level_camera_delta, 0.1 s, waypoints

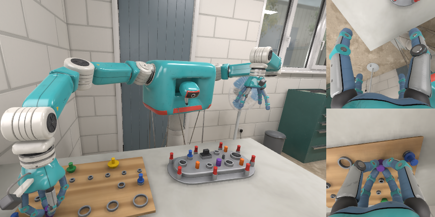R -261 338 294, -1 100 0, -80 -1 60, 14, tips 0 -14 124, 15 0 124, 0 14 125, -14 0 124. L 417 161 705, 0 100 0, -86 0 -50, 126, tips 0 73 123, 73 0 123, 0 -73 123, -73 0 123. Base. Camera 1253, 1 27 96, 100 -4 0

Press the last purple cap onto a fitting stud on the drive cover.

R501487500500500500486t500524483i468500475m500466472r533500473 L500500499 B500500500
